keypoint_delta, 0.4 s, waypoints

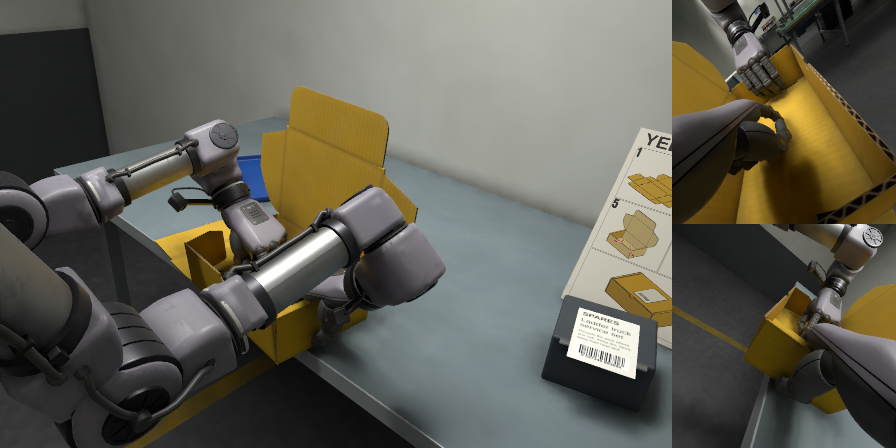R -12 501 601, -11 99 9, -65 -14 75, 5, tips 14 43 122, 22 63 124, 5 63 124, -12 63 122, -33 69 109. L -111 515 749, 8 99 -7, -75 10 65, 0, tips 33 -78 95, 27 -112 120, 5 -41 64, -11 -37 58, -27 -36 55. Base. Camera 1317, 2 47 88, 100 -4 0

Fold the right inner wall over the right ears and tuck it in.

R514491522469493460475497453t503511496i500495499m500498500r500497499l500498500 L501506496494501506494502506t500500500i499510504m500500501r500500500l500500500
